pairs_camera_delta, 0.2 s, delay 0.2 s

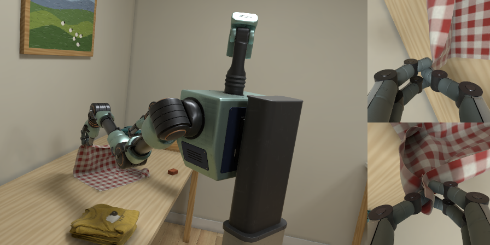R -267 78 1816, -60 62 51, -72 -14 -68, 0, tips 0 -6 142, 12 8 144, -12 6 144. L -458 90 1608, -45 59 67, 42 80 -43, 0, tips 0 -1 142, 12 -4 146, -12 3 143. Base. Camera 646, 12 -97 -19

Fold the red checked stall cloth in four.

R: position x=+15 y=+35 z=-3 rotation rx=-3.7 ry=-2.0 rz=-8.5 thumb thumb_x=+0 thumb_y=+18 thumb_z=-11 index index_x=+0 index_y=-15 index_z=-7 middle middle_x=+0 middle_y=-14 middle_z=-7 | L: position x=+27 y=+40 z=-18 rotation rx=-6.1 ry=-2.4 rz=-5.7 thumb thumb_x=+0 thumb_y=-16 thumb_z=-10 index index_x=+0 index_y=+17 index_z=-9 middle middle_x=+0 middle_y=+12 middle_z=-6 | base forward=+0 left=+0 turn_left=+0.0
